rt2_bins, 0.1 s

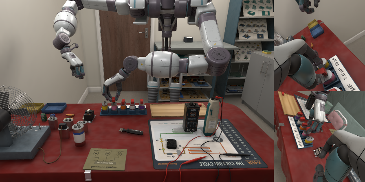R 375 -527 196, 1 -1 -100, 57 82 0, 10, tips 24 37 133, 26 80 136, 8 54 93. L 430 -280 104, -1 0 -100, -20 98 0, 12, tips 21 -42 153, 34 -74 154, 10 -75 154. Base. Camera 1438 65 600, -90 -18 -39, -19 98 -1

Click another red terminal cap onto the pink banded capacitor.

0 128 128 128 128 128 128 234 128 128 128 128 128 128 128 128 128 128 128 128 128 128 128 255 128 128 128 128 128 128 128 128 128 128 128 128
